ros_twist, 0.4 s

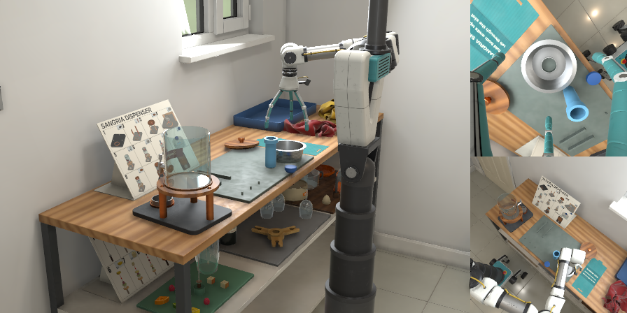R 464 -535 163, 0 0 -100, -26 96 0, 175, tips 0 -94 200, 82 47 199, -81 47 200. Base. Camera -501 1692 846, 45 -83 -32, -88 -48 -1

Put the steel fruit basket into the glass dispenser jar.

twist: {linear: {x: 0.000, y: 0.001, z: -0.088}, angular: {x: 0.00, y: 0.00, z: 0.00}}
gripper: {position: 0.175}
thumb: {thumb_x: 0.000, thumb_y: 0.000, thumb_z: 0.000}
index: {index_x: 0.000, index_y: 0.000, index_z: 0.000}
middle: {middle_x: 0.000, middle_y: 0.000, middle_z: 0.000}
cmd_vel: {linear: {x: 0.000, y: 0.000}, angular: {z: 0.000}}
